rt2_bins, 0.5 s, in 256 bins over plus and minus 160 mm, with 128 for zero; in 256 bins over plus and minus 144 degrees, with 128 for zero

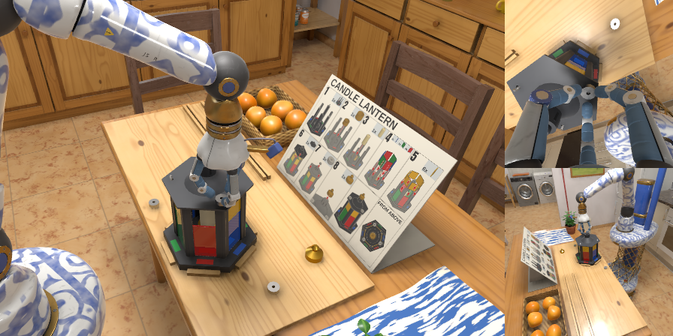R 452 -114 214, 1 6 -100, -100 -9 -2, 25, tips 0 -21 146, 15 10 144, -20 8 145. Base. Camera -13 -537 763, 63 48 -61, 62 -78 3

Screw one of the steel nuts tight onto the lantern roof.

0 129 128 128 125 126 181 214 128 130 128 128 127 128 132 128 128 128 128 128
